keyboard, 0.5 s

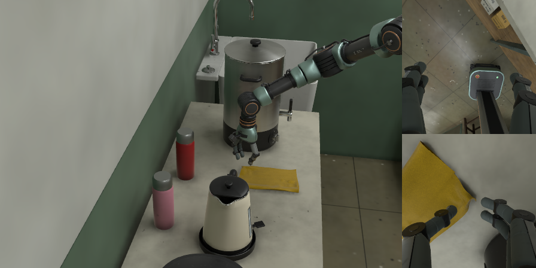R 170 1109 1643, -1 100 1, -65 -1 76, 37, tips 0 -28 145, 12 27 146, -12 26 146. L 472 1000 785, 0 100 0, -57 0 82, 126, tips 0 75 145, 12 -74 147, -12 -74 147. Camera 1161, 0 52 85, 100 0 0

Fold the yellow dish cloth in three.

R> a2 w1 e2
